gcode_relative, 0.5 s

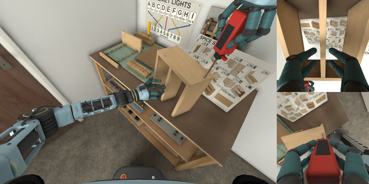R 445 -265 441, 0 1 -100, -99 -15 -1, 29, tips 19 -22 129, 19 23 130, -19 26 130, -19 -25 130. L 515 -118 148, 38 -93 1, 93 38 1, 29, tips 19 22 131, 19 -23 131, -19 -23 131, -19 23 131. Base. Head 0 52. Camera 126 0 598, 62 0 -79, 0 -100 0

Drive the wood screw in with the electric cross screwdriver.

T1 G91 G1 X0.0 Y0.0 Z-1.5 A0.0 B0.0 C0.0 S13.2
T2 G91 G1 X0.0 Y0.0 Z0.0 A0.0 B0.0 C0.0 S29.2
